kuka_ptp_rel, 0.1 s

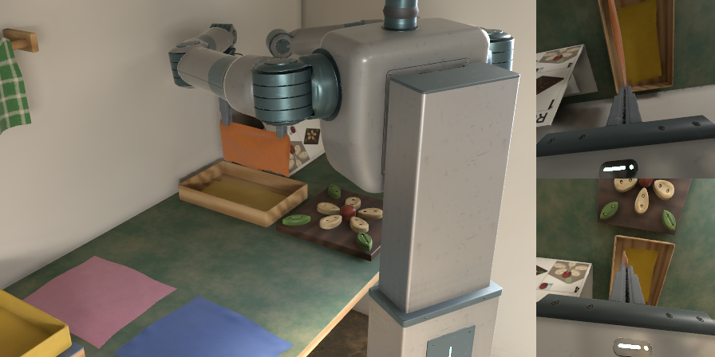R joints 85 16 -91 91 85 -88 45, 613 -13 215, -1 0 -100, -50 86 1, 3. L joints 84 9 -84 48 -98 89 -111, 785 90 214, -1 0 -100, -50 86 0, 2. Torso joints 812. Base. Camera -957 734 890, 83 -37 -43, -42 -91 -2

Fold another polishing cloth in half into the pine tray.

R: PTP_REL {A1 -0.01, A2 -0.08, A3 0.01, A4 -0.01, A5 -0.01, A6 -0.01, A7 0.07}
R: GRIP(5.5)
L: GRIP(0.0)
